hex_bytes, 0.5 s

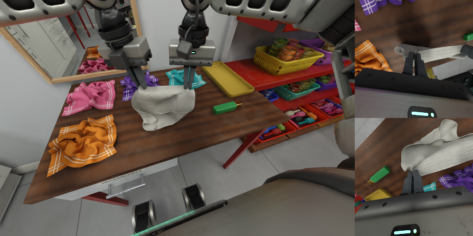R 34 224 327, -2 100 0, -100 -2 5, 2. L -112 216 316, 15 99 5, 97 -14 -20, 6. Base. Head -17 50. Camera 1099, 0 77 64, 100 0 0

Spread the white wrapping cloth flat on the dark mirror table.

9817A151B80E806595FFF5A591A54E91579D456FFF800800800800800
